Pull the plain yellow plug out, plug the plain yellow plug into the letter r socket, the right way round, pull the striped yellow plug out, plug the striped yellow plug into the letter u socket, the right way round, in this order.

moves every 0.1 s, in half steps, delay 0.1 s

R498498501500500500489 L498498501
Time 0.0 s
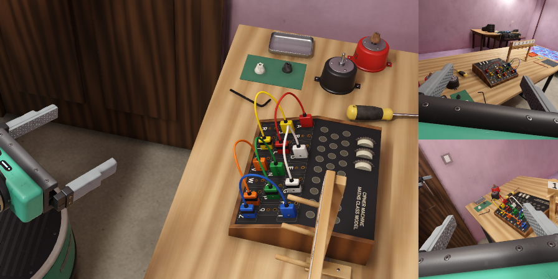C546 R463639389566514574573514433110e357692357 L485636569562507422421507439110e390702624

R501502506498504501500
R507510517497508504482
R517522534497512506500
R527534552495516507490
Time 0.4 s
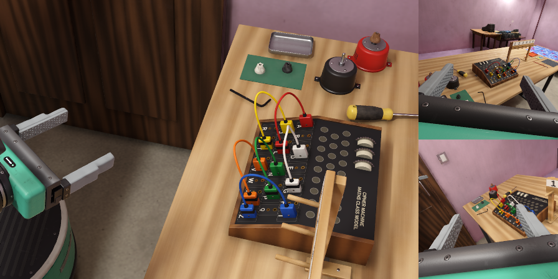C546 R465641391569516571570514430088e357692357 L485636569562507422421507439110e390702624

R534544564494518510500
R539552572494520510489
R541554578494522510500e518496499
R542554579494522510490e535502505
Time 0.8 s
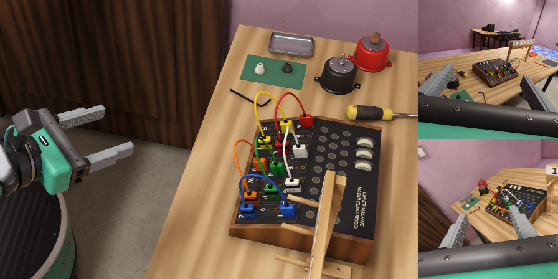C546 R473651405576524560558516420067e356691356 L485636569562507422421507439110e390702624

R543554577493522513500e553512516
R543556577492524514489e568528535
R545554576492526514500
R548554576493528513490
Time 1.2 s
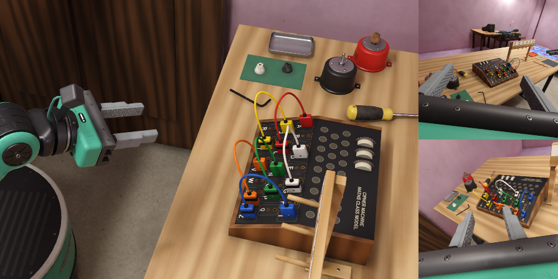C546 R482663421583534545542515411046e366694360 L485636569562507422421507439110e390702624

R547554575493528513500
R547556575492526514490
R548556574492526514500
R551554570492526514495
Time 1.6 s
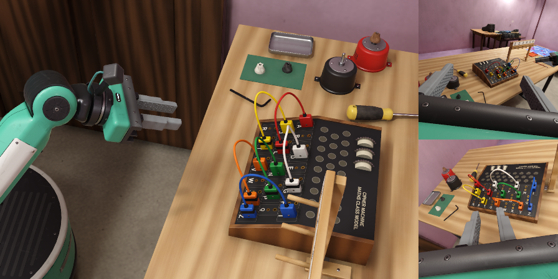C546 R493676437586545526522513403026e383705377 L485636569562507422421507439110e390702624

R546548566493524513500e574498557
R536536556494518510500e577430470
R529530543495514507500e585376422
R531534535498514508500e588362437
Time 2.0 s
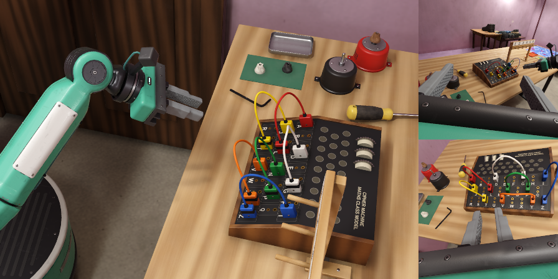C546 R502685451585552509505509401021e399703386 L485636570562507422421506439110e390702624

R543544544497516511500e598376486
R554550555495520512500e600410538
R561552560493520513500e591444572 L498500501
R563550559495518512500e573474589
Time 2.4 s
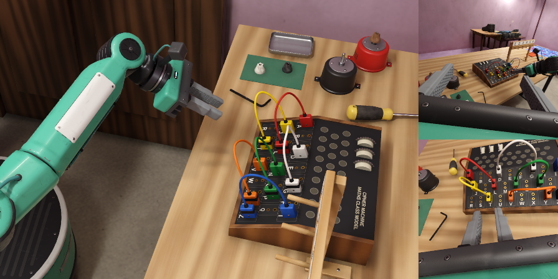C546 R513695461581558496491506401021e419678382 L485636570562507422421507439110e390702624

R563546551494516510500e564474590
R560542542496514509500e559458579
R554530527497512506500e547454563
R547520515498508505500e535462549
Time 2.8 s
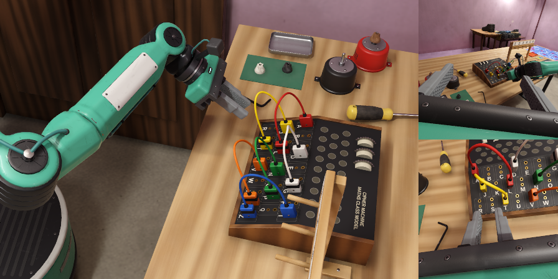C546 R527705472576563484479501402021e434670400 L485636570562507422421507439110e390702624

R533512506e522474531
R521506500e512484516
Re506490506
hold
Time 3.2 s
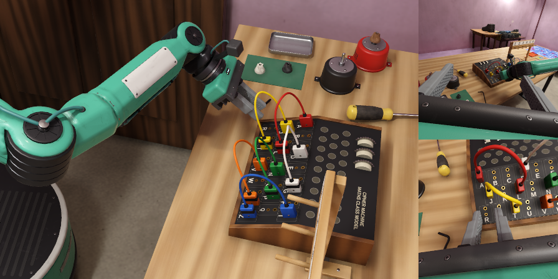C546 R534708473574564481476500403021e439664408 L485636570562507422421507439110e390702624

R497498499
hold
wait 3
R495496496
hold
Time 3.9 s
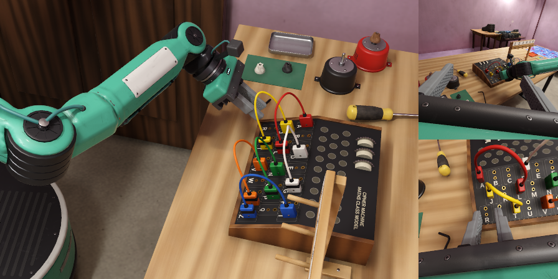C546 R533708473574565482476500403021e439663408 L485636570562507422421507439110e390702624

hold
R499498498
hold
R507498496e507490508
R517498490500502500500e509476508
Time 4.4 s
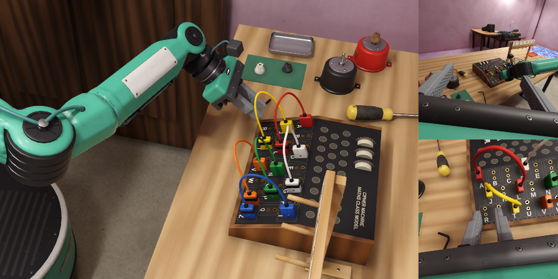C546 R533708473574565482476500403021e439663407 L485636570562507422421507439110e390702624

R531500485e512476514
R540506482500502500500e509490520
R543512483e507500524
R538516486
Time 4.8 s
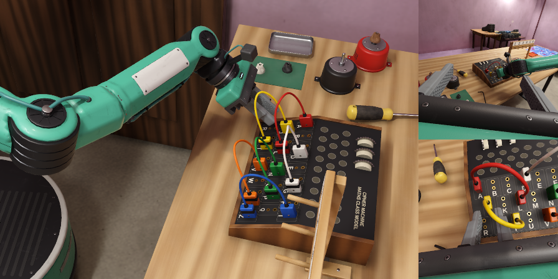C546 R541709470574565480475500403021e441659409 L485636570562507422421507439110e390703624

R527516487
R518514492
R513510495
R510506497
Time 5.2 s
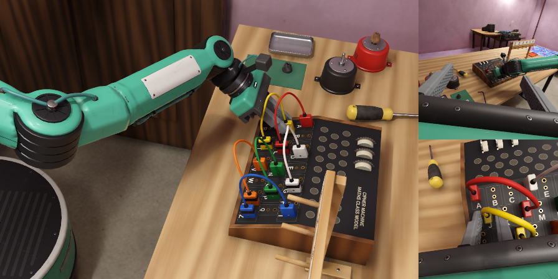C546 R547713468574565480475499403021e442660413 L485636570562507422421507439110e390702624

R505502497
R501500497
hold
R498498497500500500478
hold
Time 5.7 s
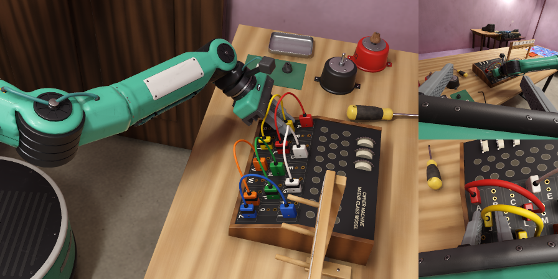C546 R548714468574565481475500403021e442661415 L485636570562507422421507439110e390702624

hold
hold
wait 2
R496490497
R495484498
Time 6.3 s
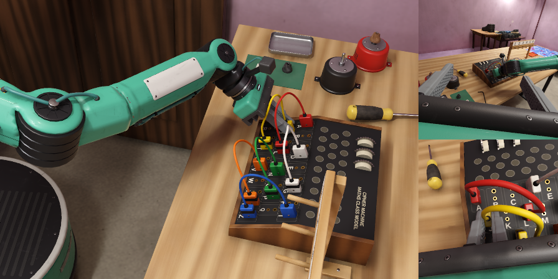C546 R548714468574565481475500403011e442661415 L485636570562507422421507439110e390702624

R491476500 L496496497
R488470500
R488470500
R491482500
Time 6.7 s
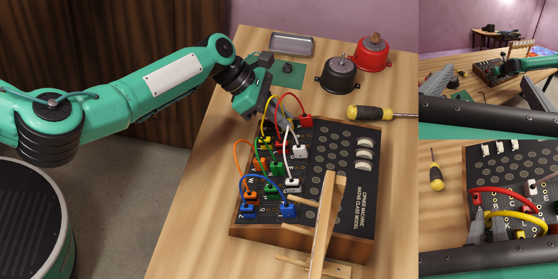C546 R547710468574565481475499403012e442660413 L484636570562507422421507439110e390702624

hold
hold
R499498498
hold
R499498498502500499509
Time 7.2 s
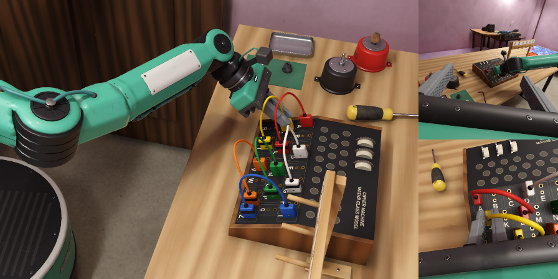C546 R547709468574565480475499403011e442659413 L485636570562507422421507439110e390702624

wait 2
R497498499
R497498499
R499506498
R503514498
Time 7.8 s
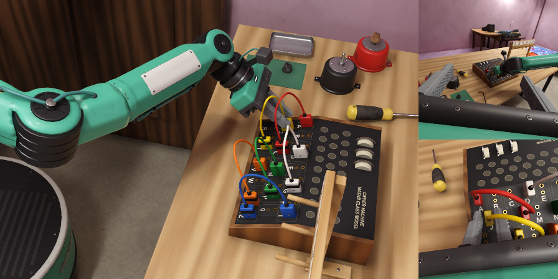C546 R547709468574565481475500403020e442659413 L485636570562507422421507439110e390702624

R503516498
R503512498
R501506497
hold
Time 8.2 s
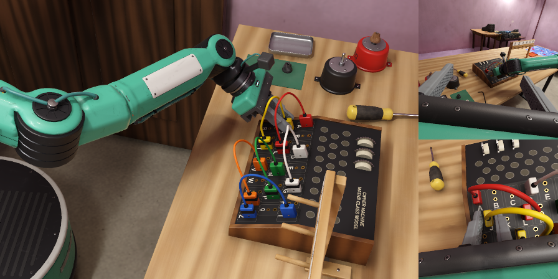C546 R548712468574565481475500403020e442660414 L485636570562507422421507439110e390702624

hold
R499498498500500500480
hold
hold
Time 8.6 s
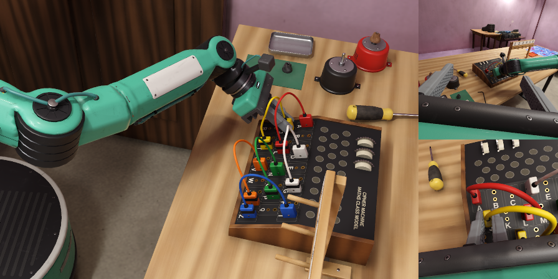C546 R548712468574565481475500403011e442661414 L485636570562507422421507439110e390702624

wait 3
R497494499
R496492500
R496490500499500498500
R494486501
R493484499
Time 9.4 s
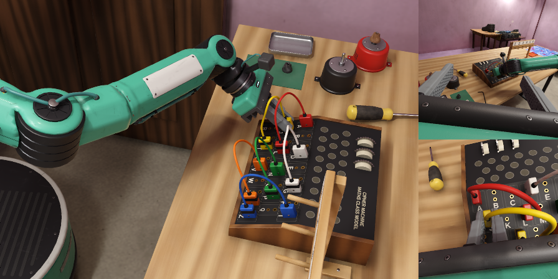C546 R548712468574564480475499403011e442660414 L485636570562507422421507439110e390702624

R495488498
R496490497
R495490498
R495492498
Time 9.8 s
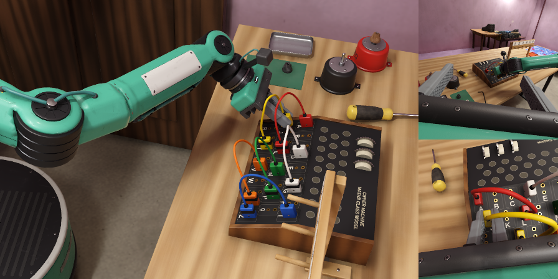C546 R547709469574564480475499403011e442659413 L485636570562507422421507439110e390702624

hold
hold
hold
R489500504
R479500512
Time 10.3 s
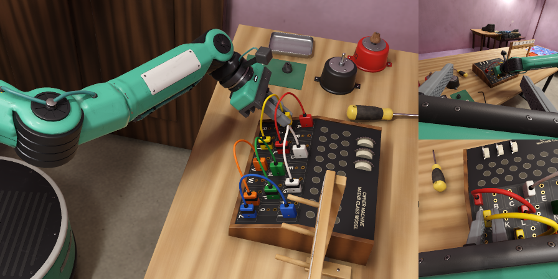C546 R547709468574564480475499403011e442659413 L485636570562507422421507439110e390702624

R474504515
R473510517e502494503
R476512518e506486506
R481510515e505490509
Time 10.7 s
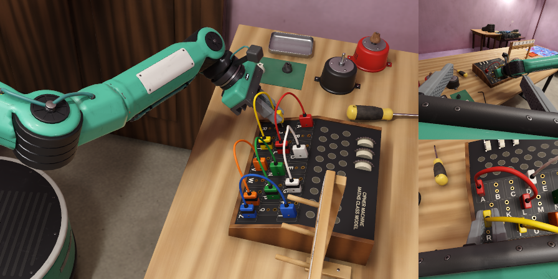C546 R542710472574564480475499403011e442659412 L485636570562507422421507439110e390702624

R487508510501500502500e502498508
R492506502
R496504500
R497500499
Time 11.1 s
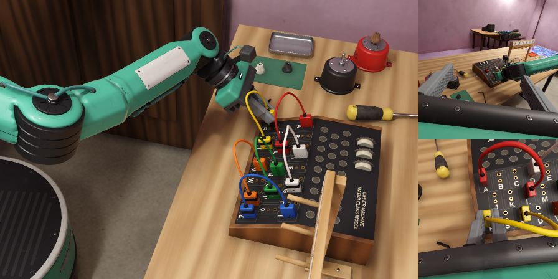C546 R540712474574565480475499403011e442658413 L485636570562507422421507439110e390702624

hold
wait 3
R498500497
R500504496
R501508497
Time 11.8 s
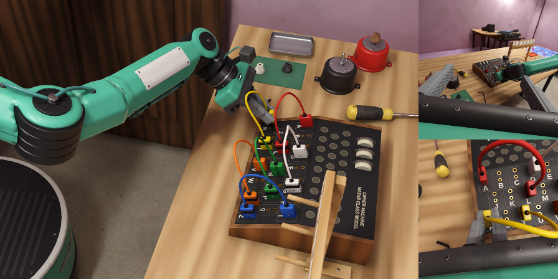C546 R539713474574565480475500403011e442658413 L485636570562507422421507439110e390702624

R502508499
R502508499
R501508497
R503510496
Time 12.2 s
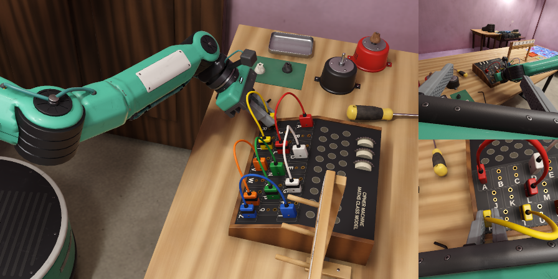C546 R540715474574565480475499403011e442659414 L485636570562507422421507439110e390702624

R503514496
R505516497
R505514497
R505518497
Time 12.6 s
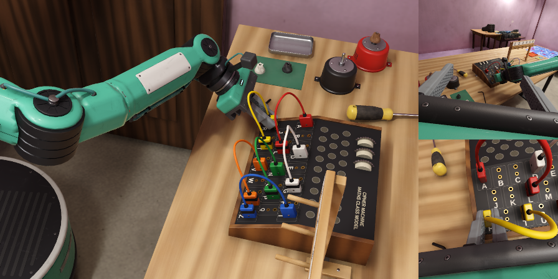C546 R540716474574564480475499403011e442660414 L484636570562507422421507439110e390702624

R505520497
R504516495
R501504497
R499498498
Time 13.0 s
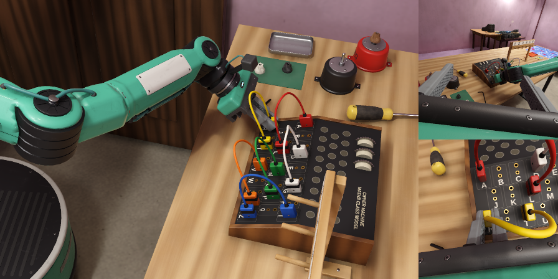C546 R541717474574564480475499403011e442661415 L484636570562507422421507439110e390702624

R496494497
hold
R497492499
hold
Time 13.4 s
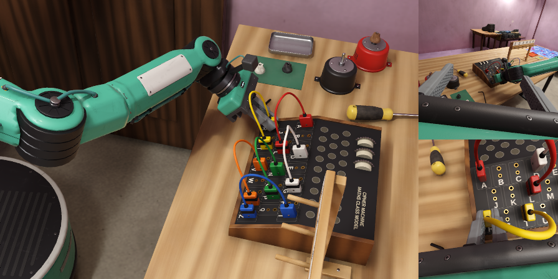C546 R541717474574565481475500403011e442660414 L485636570562507422421506439110e390702624

hold
R497496499
hold
hold
R496496497500500500500
hold
R497498499
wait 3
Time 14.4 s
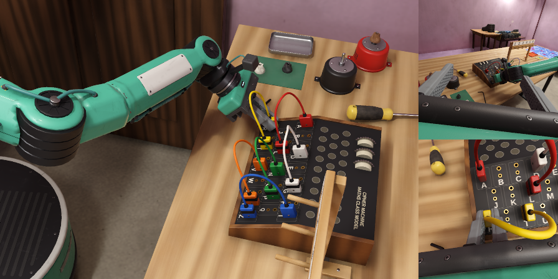C546 R541717474573565480475499403011e442660415 L485636570562507422421507439110e390702624

R497498499500500500511
hold
hold
R498498497
R495494498
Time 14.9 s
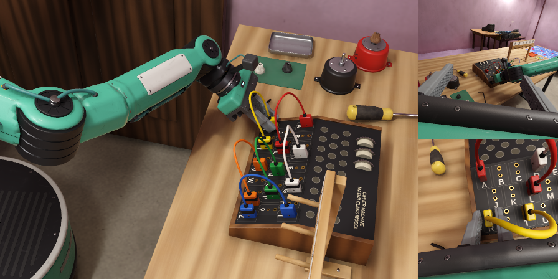C546 R541717474573565480475499403022e442660415 L485636570562507422421507439110e390702624

R483486503
R468478504499500498500
R453470501
R447468488
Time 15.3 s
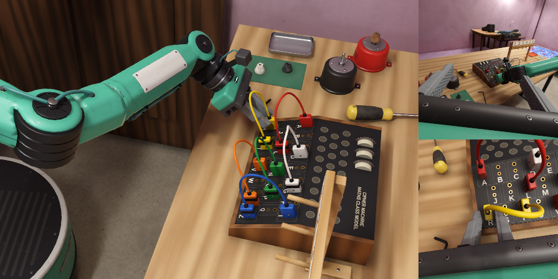C546 R536714475574564480475499403022e442660413 L485636570562507422421507439110e390702624

R454472466
R465482446
R484494443
R499504453501500502500
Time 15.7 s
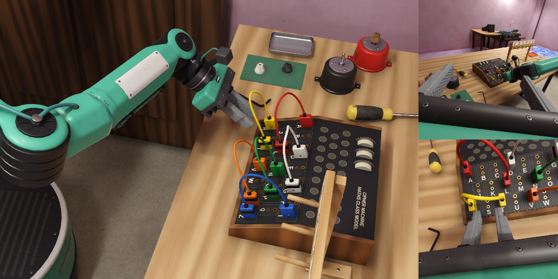C546 R528709467574564480475499403022e439658402 L485636570562507422421507439110e390702624

R505510468
R504510482
hold
hold
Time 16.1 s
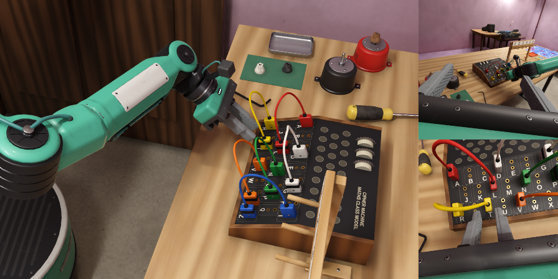C546 R529711461573565481475499403022e437658397 L485636570562507422421507439110e390702624

hold
R503508498
R510518494
R518522492e505504513
R523518492
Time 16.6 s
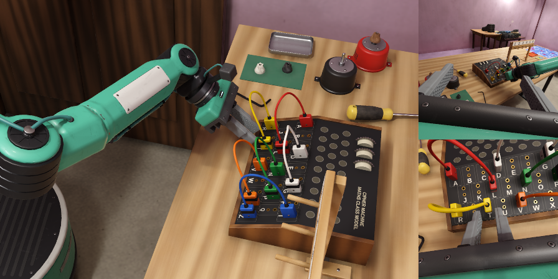C546 R530713461573565480475499403022e437659397 L485636570562507422421507439110e390702624

R524510493
R520504491
R515500494
R509498495
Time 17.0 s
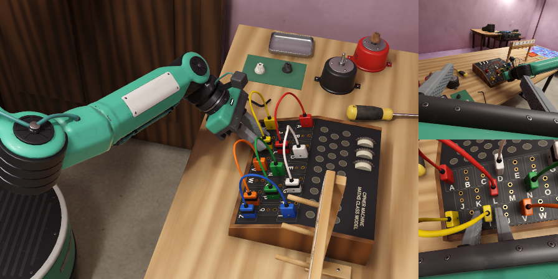C546 R535717460573565480475499403022e438659400 L485636570562507422421507439110e390702625

R503498498
hold
hold
R497498499500500500478
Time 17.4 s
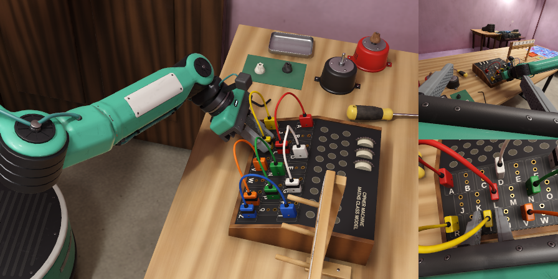C546 R537717459573565480475499403022e438659401 L485636570562507422421507439110e390702625

hold
hold
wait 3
R496494497
R495488498
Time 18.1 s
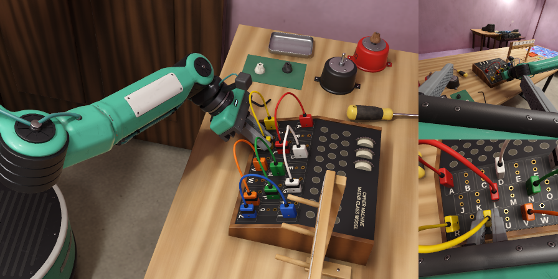C546 R537717459573565480475499403011e438659401 L485636570562507422421507439110e390702624

R493482499
R491478500
R491474500
R491476500
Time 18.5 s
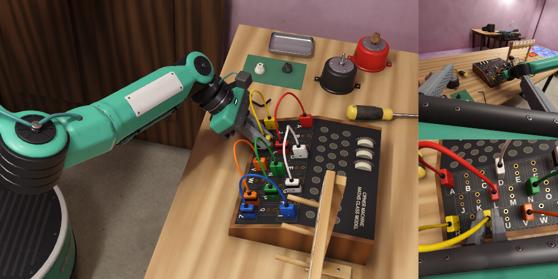C546 R536715459573565481475499403011e438659400 L485636570562507422421506439110e390702625

R493484499
R496490500
R497492499
hold
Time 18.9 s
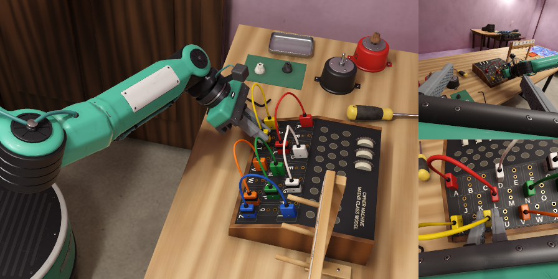C546 R535712460573565480475499403011e438657399 L485636570562507422421507439110e390702624

hold
hold
R497496490
R492494482
R491496475
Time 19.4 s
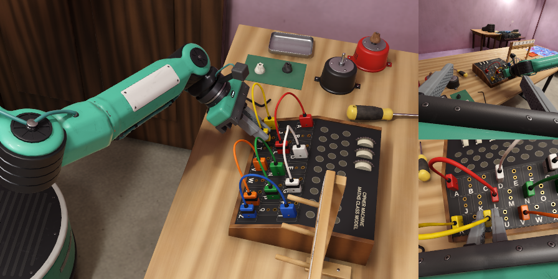C546 R535711459573565480475499403011e438657398 L485636570562507422421507439110e390702624

R491498473
R493502476
R495504480
R498504488
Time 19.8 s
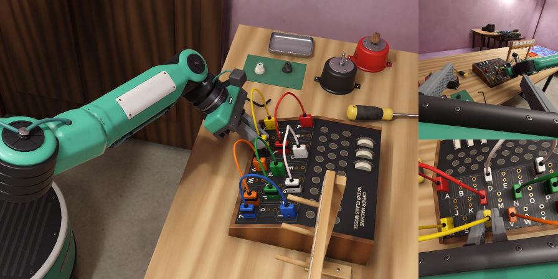C546 R534711454573565480475499403011e436657394 L485636570562507422421507439110e390702625

R498502492
R497500495
hold
hold
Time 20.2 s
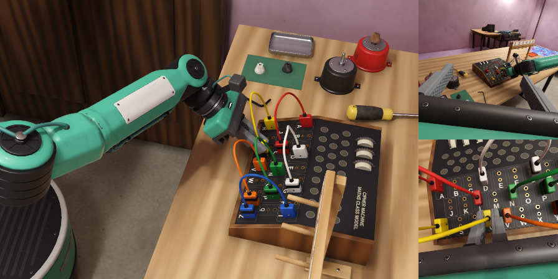C546 R534712452573565480475499403011e435657393 L485636570562507422421507439110e390702625

hold
R499500498
R499504498502500499500
R501508497
R501508497
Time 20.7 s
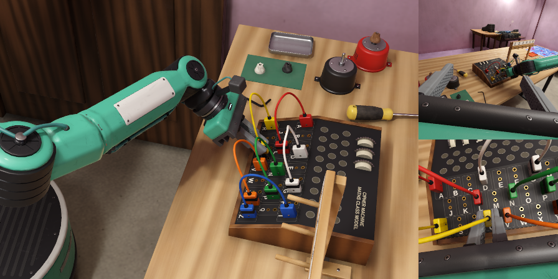C546 R534713452574565481475500403011e435658393 L485636570562507422421507439110e390702625

R502508499
R502508499
R503510496
R503514496
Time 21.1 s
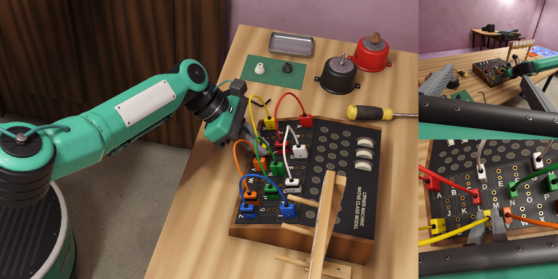C546 R534714452574565481475500403011e435659393 L484636570562507422421507439110e390702625

R505516497
R503514498e506498510
R505516497e503504510
R505520497e503506510
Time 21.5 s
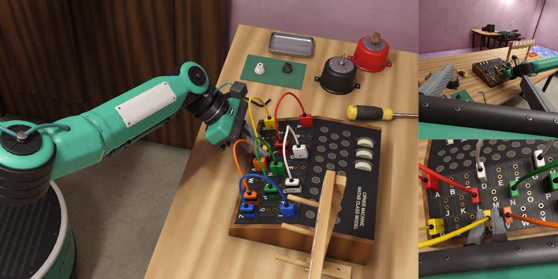C546 R535716452574564481475500403011e435659394 L484636570562507422421507439110e390702624

Re501508506
R501508497
R499502498
R497498499
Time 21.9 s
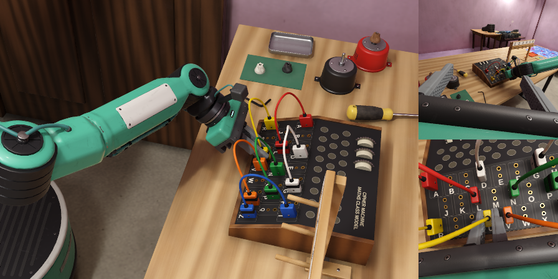C546 R535717452574565481475500403011e435659394 L485636570562507422421507439110e390703624

R497494499
hold
hold
R497494499500500500510
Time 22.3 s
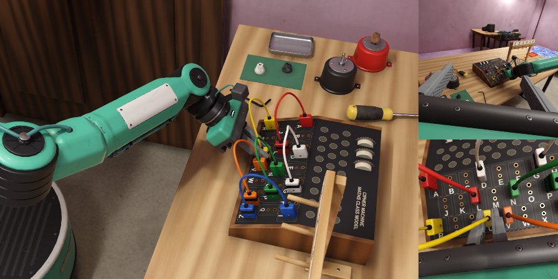C546 R535717452574565481475500403011e435659394 L485636570562507422421507439110e390702625

hold
hold
hold
R495498498
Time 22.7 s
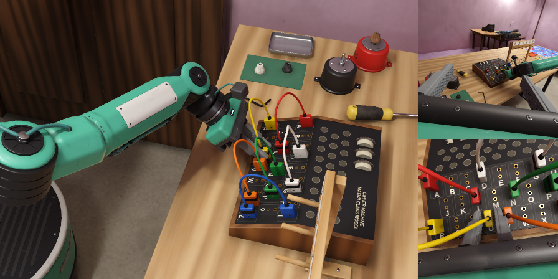C546 R535716452574565481475500403021e435659394 L484636570562507422421507439110e390702625

R488494502
R478490506
R467484507
R456478511
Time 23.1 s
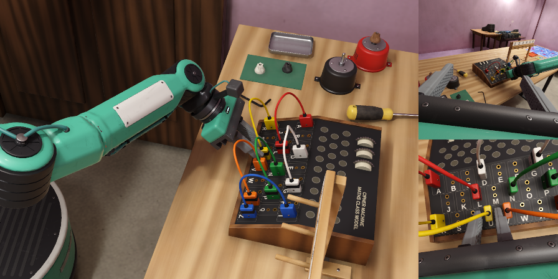C546 R532715453574565481475500403021e435658393 L485636570562507422421507439110e390702625

R443474516
R433472519500500500529
R433474519e494490485
R441478517500500500531
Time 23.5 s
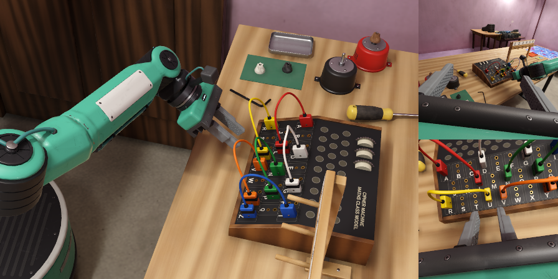C546 R519709457574565481475500403040e433658389 L485636570562507422421507439110e390702625

R459486514
R474492508
R488496502
hold
